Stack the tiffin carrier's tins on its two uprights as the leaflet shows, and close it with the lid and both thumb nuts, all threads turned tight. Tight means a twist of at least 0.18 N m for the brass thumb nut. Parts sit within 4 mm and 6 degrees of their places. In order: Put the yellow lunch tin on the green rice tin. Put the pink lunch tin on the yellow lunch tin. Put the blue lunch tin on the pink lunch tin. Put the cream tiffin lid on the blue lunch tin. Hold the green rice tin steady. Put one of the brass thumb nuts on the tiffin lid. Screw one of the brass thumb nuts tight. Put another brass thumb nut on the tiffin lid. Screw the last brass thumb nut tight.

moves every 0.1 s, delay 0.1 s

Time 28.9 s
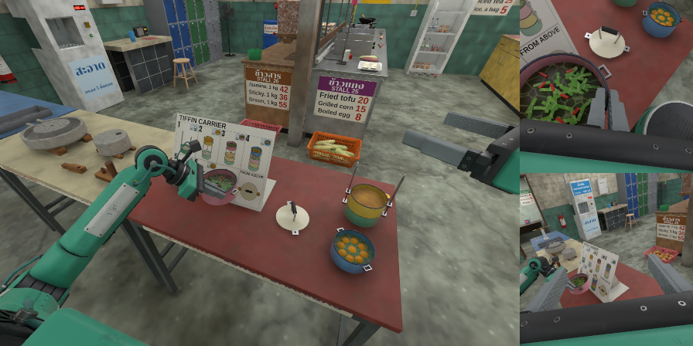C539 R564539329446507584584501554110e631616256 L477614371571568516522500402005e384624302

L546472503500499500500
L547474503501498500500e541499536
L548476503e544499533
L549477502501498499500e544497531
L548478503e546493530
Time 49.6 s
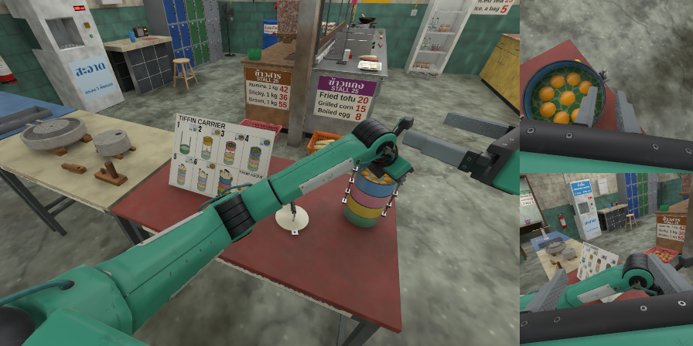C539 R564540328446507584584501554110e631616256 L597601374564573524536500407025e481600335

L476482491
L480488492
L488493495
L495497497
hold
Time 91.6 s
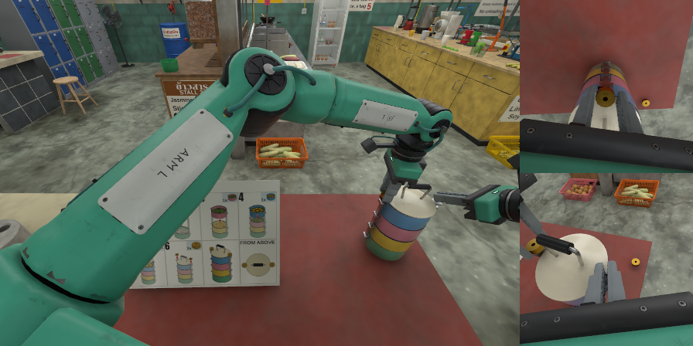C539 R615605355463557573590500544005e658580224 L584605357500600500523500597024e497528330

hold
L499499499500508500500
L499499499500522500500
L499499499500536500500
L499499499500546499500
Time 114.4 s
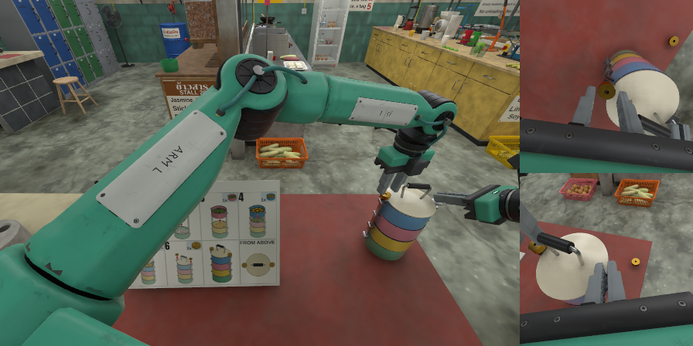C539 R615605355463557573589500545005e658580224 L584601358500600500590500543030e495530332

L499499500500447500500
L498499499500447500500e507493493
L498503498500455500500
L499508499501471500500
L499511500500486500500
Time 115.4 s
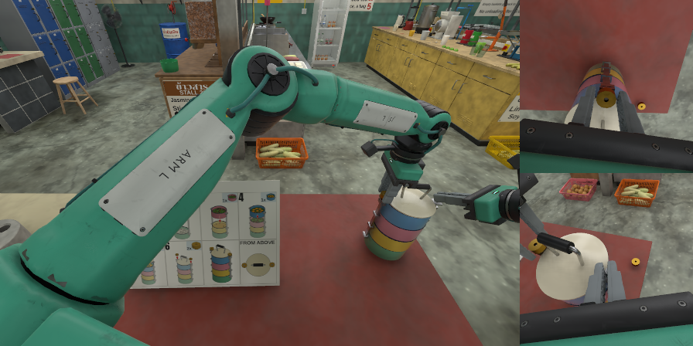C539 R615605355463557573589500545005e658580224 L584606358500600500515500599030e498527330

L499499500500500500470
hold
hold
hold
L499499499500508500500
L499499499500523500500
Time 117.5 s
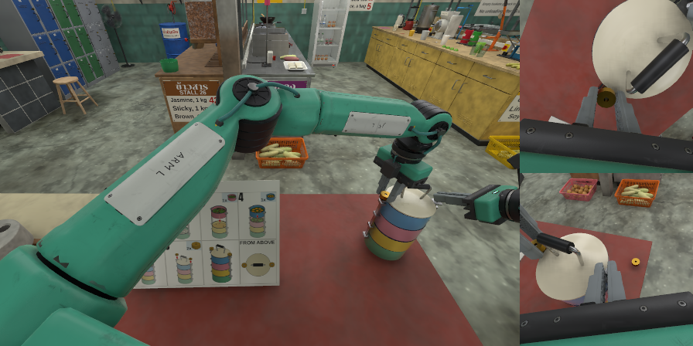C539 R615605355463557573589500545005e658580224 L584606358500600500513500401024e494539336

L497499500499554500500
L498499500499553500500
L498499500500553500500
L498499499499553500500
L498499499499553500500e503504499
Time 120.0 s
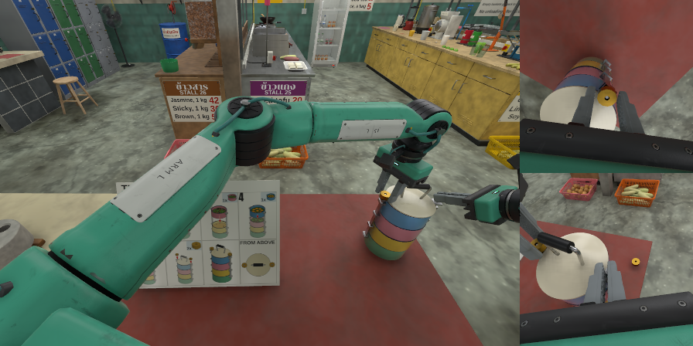C539 R615605355463557573589500545005e658580224 L584603358500600500450500586030e493545338

L498494500500456500500
L498499500500449500500e503494497
L499499499500448500500
L499498499501448500500
L499499499501448500500
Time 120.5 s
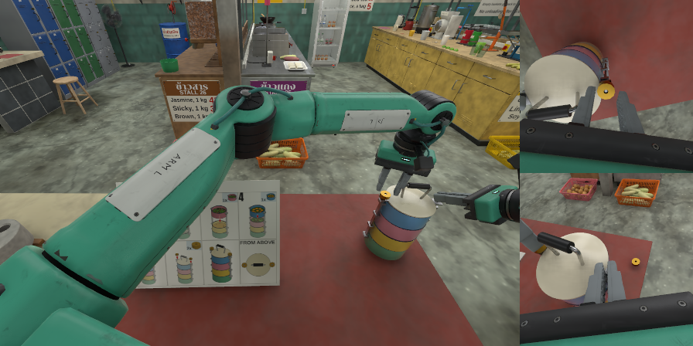C539 R615604355463557573589500545005e658580224 L584601358500600500403500524030e493542337

L498499499500448500500
L498499500500448500500
L499499500500448500500
L499499499501448500500
L498499499501448500500
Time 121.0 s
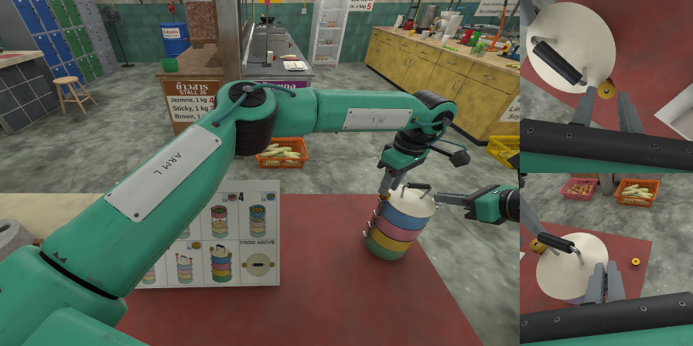C539 R615605355463557573589500545005e658580224 L584601358500600500425499434030e493540336

L498499500501447499500
L499499500500448499500
L499499499500448500500
L499499499500448500500e505493495
L499499499500448500500
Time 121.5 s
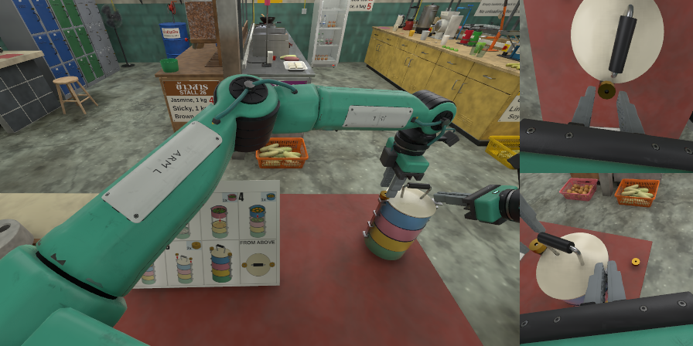C539 R615605355463557573589500545005e658580224 L584601358500600500512500401030e494536335

L498499499501448500500
L498499499501448500500
L499499499500448500500
L499499499500447500500
L499499499500447500500
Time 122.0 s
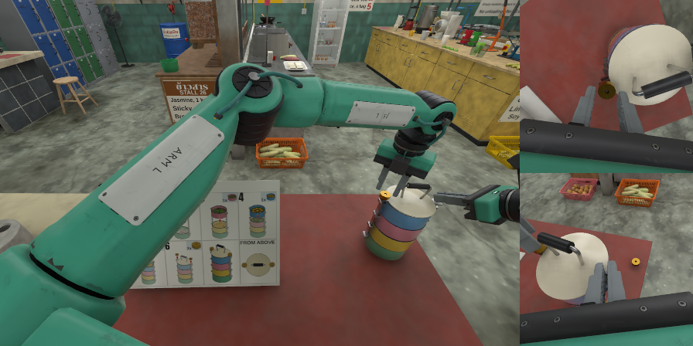C539 R615605355463557573589500545005e658580224 L584601358500600500589500454030e495533334

L498499500501448500500
L498499500501448500500
L498499499500448500500
L498499499500448500500
L499500500500450500500
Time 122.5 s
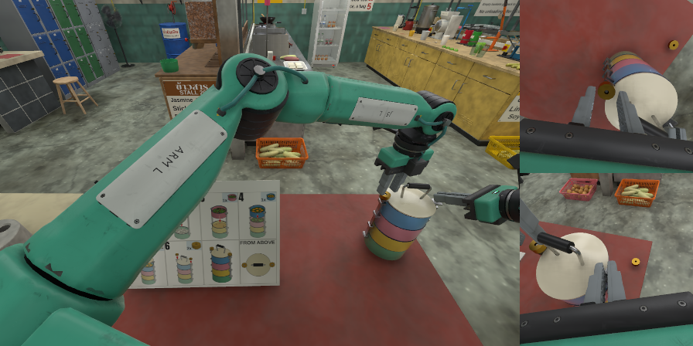C539 R615605355463557573589500545005e658580224 L584602358500600500588500547030e495529332

L499505499500463500500e507499495
L499511499500479500500
L499511499500491500500
L498508499
L498504499
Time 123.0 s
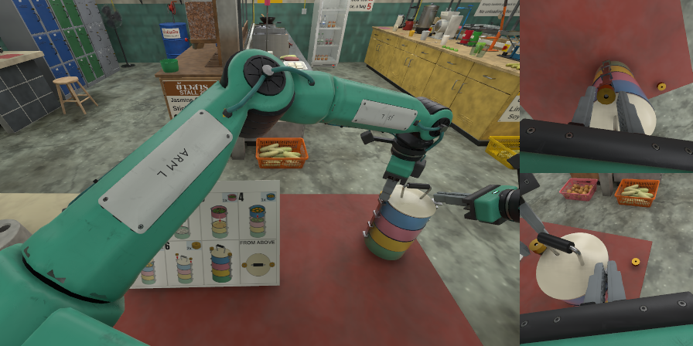C539 R615605355463557573589500545005e658580224 L584606358500600500557500582030e497529331

hold
hold
L499499500500500500470
hold
hold
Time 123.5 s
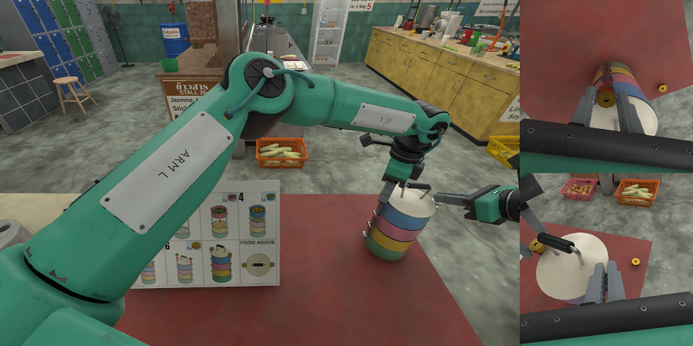C539 R615605355463557573589500545005e658580224 L584606358500600500557500582024e497530331

hold
L499499499500503500500
L499499499500516500500
L499499499500531500500
L498499499500544500500
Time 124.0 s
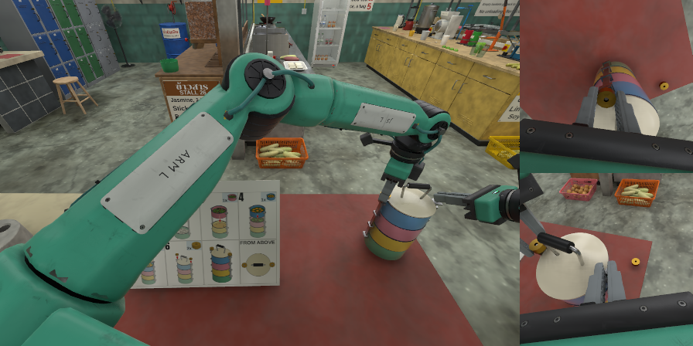C539 R615605355463557573589500545005e658580224 L584606358500600500569500572024e497531332

L498499499500551499500
L498499499500554499500
L499498499499554500500
L499498499499554500500
L498499499499554500500
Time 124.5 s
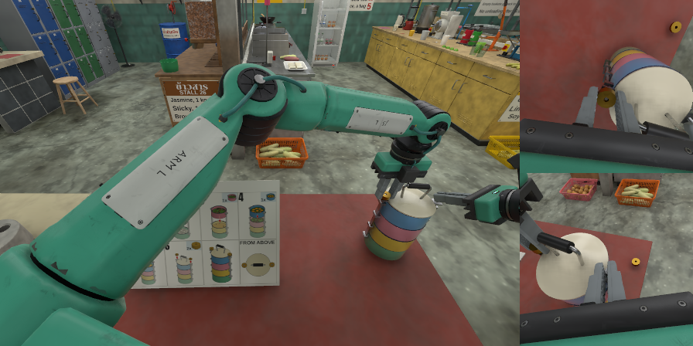C539 R615605355463557573589500545005e658580224 L584606358500600500599500485024e495535334

L498499499500555500500e500507501
L498498499500555500500
L498498499499554500500
L498498499499554500500
L498498499499555500500
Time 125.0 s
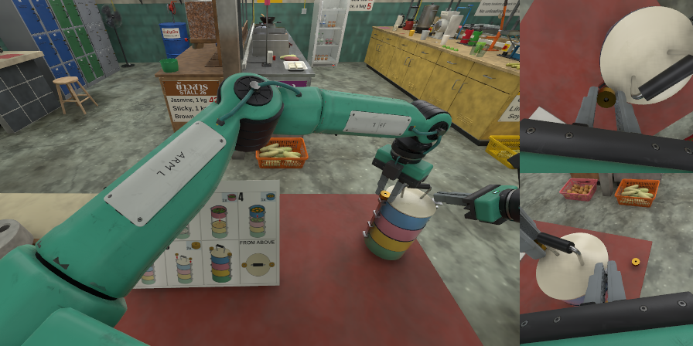C539 R615604355463557573589500545005e658580224 L584606358500600500531500405024e494539336

L498498499499555500500
L498498499499555500500
L498498499500555500500
L498498499500555500500
L498498498499555500500e502505500
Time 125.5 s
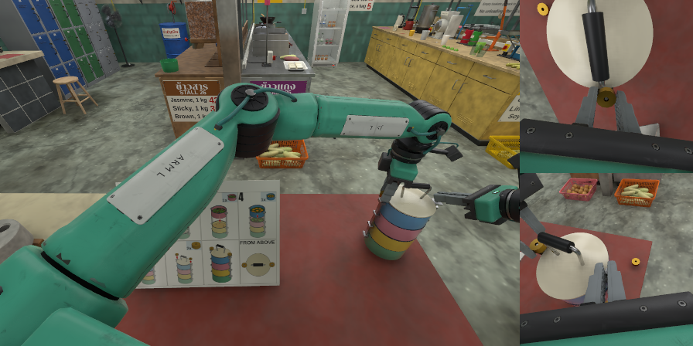C539 R615604355463557573590500545005e658580224 L584606358500600501445500417025e493542337

L499498498499550500500
L499498498499540500500
L499499498500525500500
hold
L498499499
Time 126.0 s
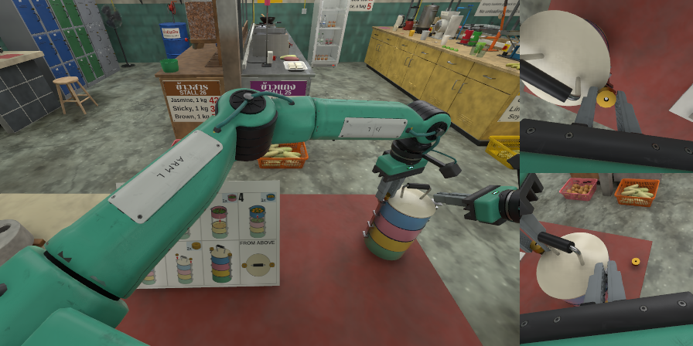C539 R615605355463557573589500545005e658580224 L584607358500600500405500470025e493544337

hold
L498499499499500500510
L498499499499500500506
hold
hold
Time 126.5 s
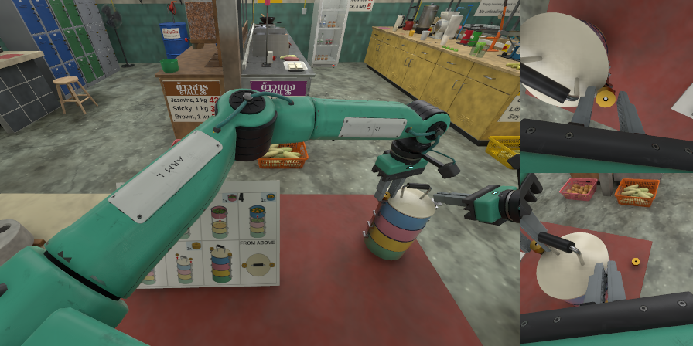C539 R615605355463557573589500545005e658580224 L584607358500600500405500470031e493544338

L499497499
L499490499
L499480499
L499471499
L499467499
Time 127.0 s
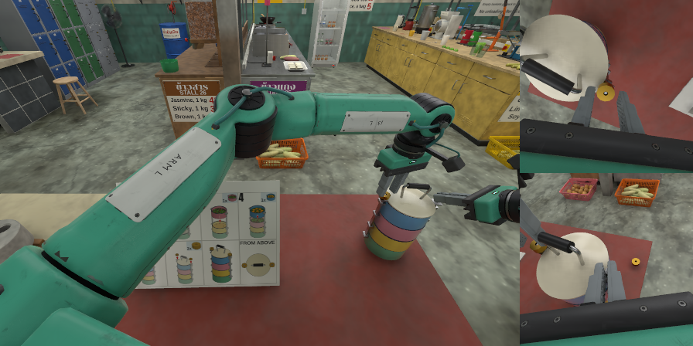C539 R615605355463557573589500545005e658580224 L584599358500600500405500470031e493540337

L499472500
L499479500
L498488499
L498495499
hold
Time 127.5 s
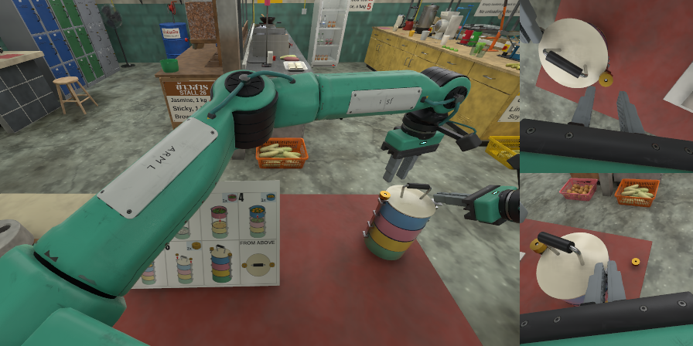C539 R615605355463557573589500545005e658580224 L584590358500600500405500470031e493536336

hold
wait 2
R499499500500501499512 L498499499499497498500
R500498499 L498499498498494496500
R501494493500500500500 L498499498496490494500
R504489487 L497499498494487492500
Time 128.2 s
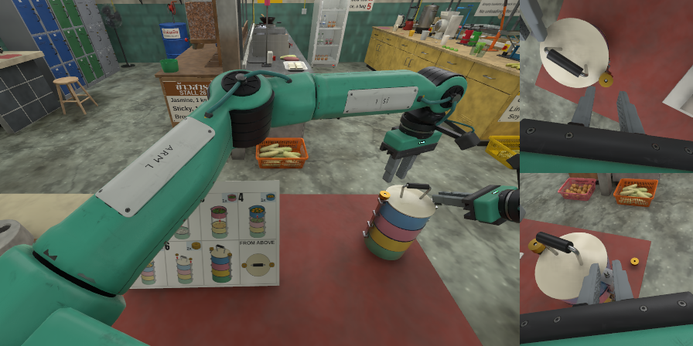C539 R615605355464558573590500544017e658579223 L584590357504600497407503464031e490536337

R507484481 L496499498493485491500
R508482479 L495500498493484491503
R507484481 L494501498493484491500
R506488487500499500504 L494501498492484491500e478507511
R509486495500498499500 L493501499492484491500e476505510
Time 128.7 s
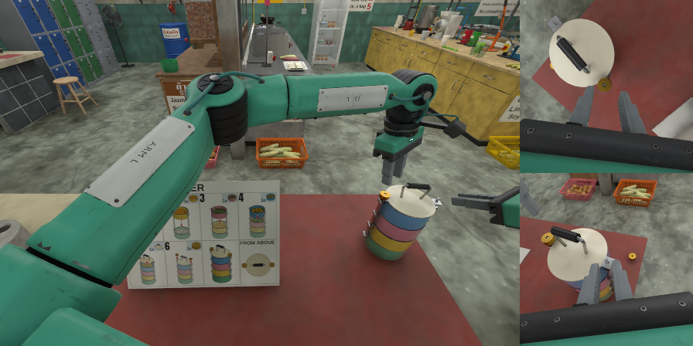C539 R620597346464557573590500544019e659574214 L582591357522597489422510439034e477539344

R515482503499495499509 L493501499493485491500
R522481516497491498500 L493501499493485490500
R526485528496488497509 L493501499493484490500
R521501538496487497500 L492502500492484491500
R514518542497487497506 L493502500492484491500
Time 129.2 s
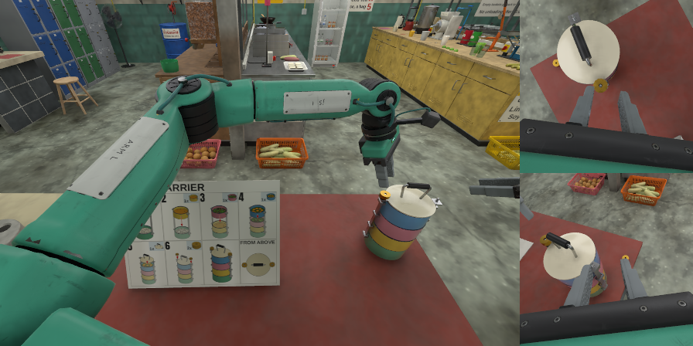C539 R631590354456562565582499557039e658576229 L579592357542590486445512417034e463542349

R507532541497489497500 L493501499493484491500
R501539537497491497500 L494501499493485491500
R496545531498492497500 L494501499493485491500
R492549528498492497500 L495502500493484491500
R490551524498493497500 L496502500493485491500
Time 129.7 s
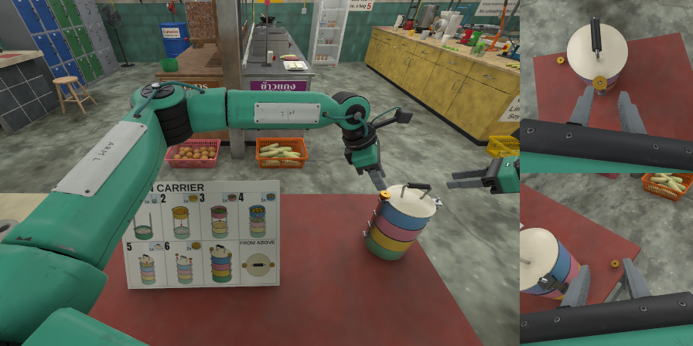C539 R633609373446567552569499572045e648584254 L577593357560579489473507404034e450545351

R487551520498494497500 L496502500494487492500
R486551515498495498500 L497501500495490494500
R486546511498495498500 L498500499497493495500
R489536506499496498500 L499500499498496497500
R491524504 L499499499
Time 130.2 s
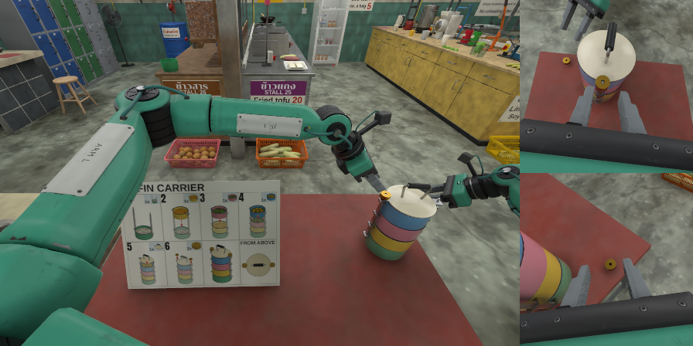C539 R627635383443570543560500580045e637592268 L576594357570571495493500400034e444546352

R495512501500499499500
hold
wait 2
R499499499
hold
R496502501 L503502500501501500500
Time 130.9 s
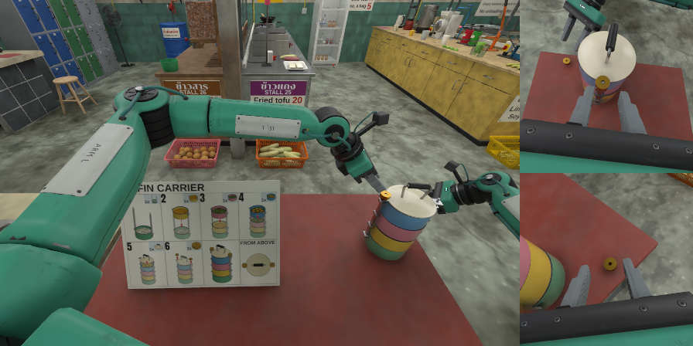C539 R625640383443571542559500581045e636593269 L576594357571571495493499400034e445547352

R492508505 L509508502501503500500
R488517509 L515513502500504500500
R484524512 L517516502500504500500
R486525510 L516515500
R492522505 L513512499
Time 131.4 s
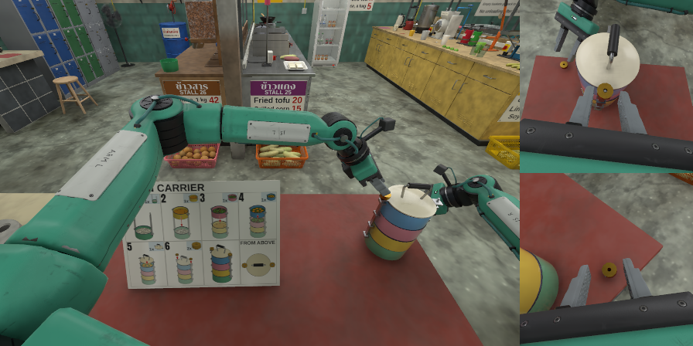C539 R620649388443571542559500581045e629597275 L583601358570571491488500401034e453553352

R497517500 L508508498
R498513499
R499509499
R498503499
hold
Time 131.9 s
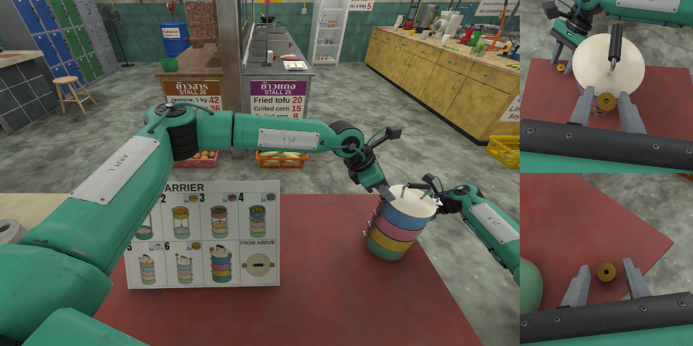C539 R619657389443571542559500581045e626599277 L586604358570571492488500401034e455555351

hold
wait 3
R498497499
hold
hold
hold
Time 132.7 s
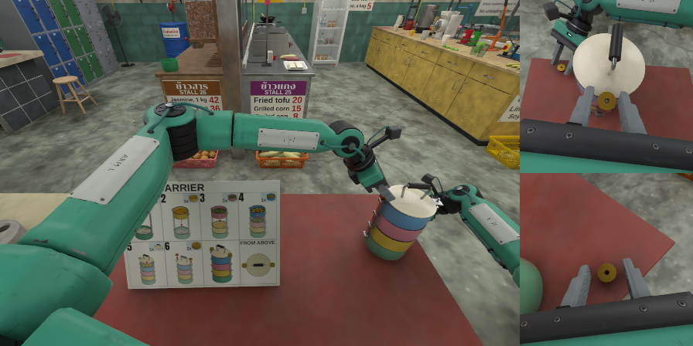C539 R619657389443571542559500581045e626599277 L586604358570571492488500401034e455554351

R498499499500500500460 L499499499500501500466
R498499499500500500460
R498498499500500500467 L499499500500500500500
L499499500
R499495498
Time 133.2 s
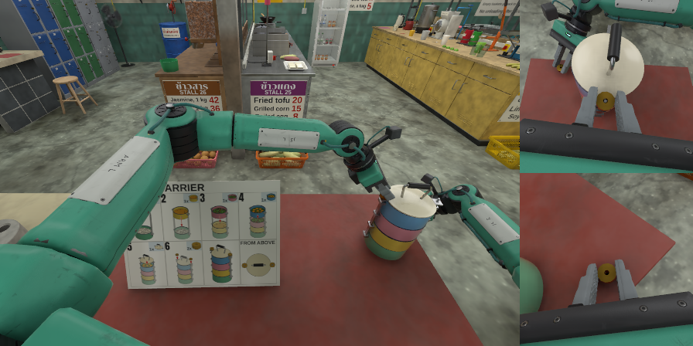C539 R619657389443571542559500581024e626599277 L586604358570571491487500401025e456555352

R499488499
R499482499
R499477499
R499478498
R499481499
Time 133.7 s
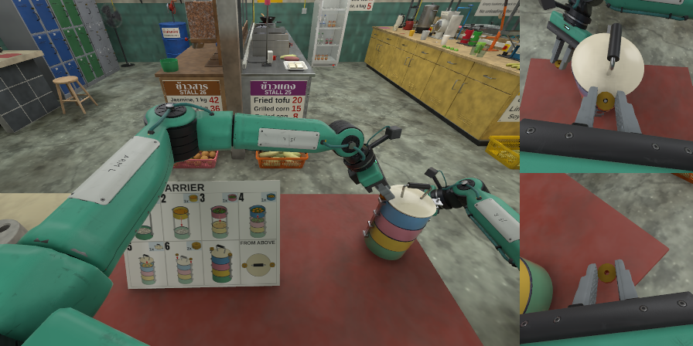C539 R619648389443571542559500581024e630596275 L586604358570571491487500401025e456555352

R499487499
hold
hold
hold
hold
R502489497
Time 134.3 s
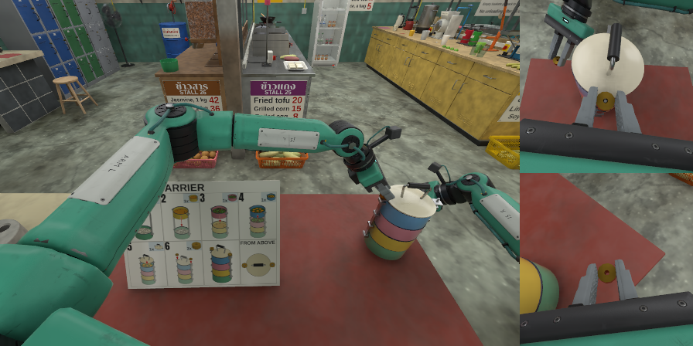C539 R619645389443571542559500581024e631595274 L586604358570571491487500401025e456555352

R506478493
R510465489
R511458486
R512452484
R511450482
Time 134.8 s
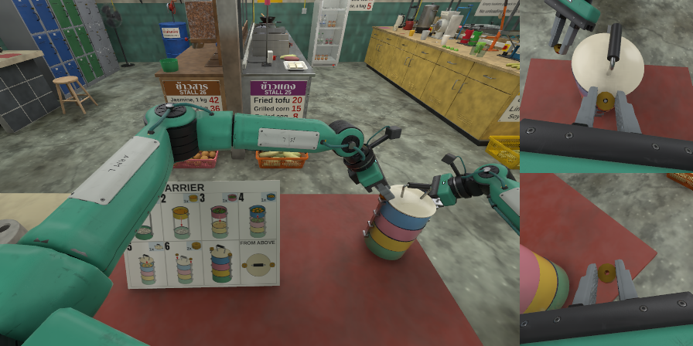C539 R624630384443571542559500581024e639589267 L586604358570571491487500401025e456555352

R510450480
R507450479
R504450478
R501451475
R495454472e514482480
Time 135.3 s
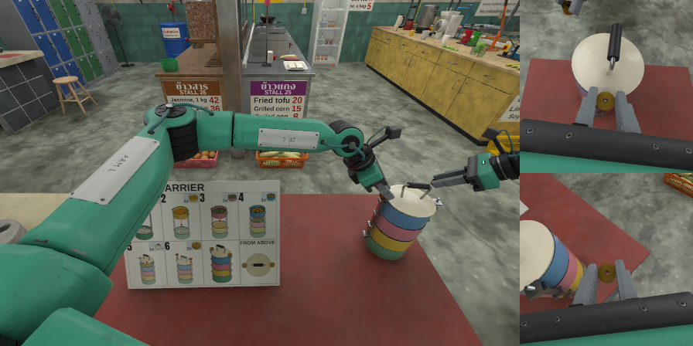C539 R628604373443571542559500580024e648579257 L586604358570571491487500401025e455555352

R488458470
R480468470
R474479471
R474491478
R480500485
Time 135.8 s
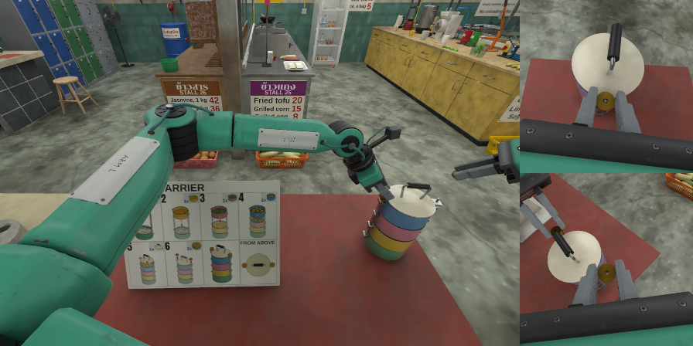C539 R620588358444571542559499580024e655574244 L586604358570571491487500401025e455555352

R493507489
R505511490
R512515489
R514517488
R512514489
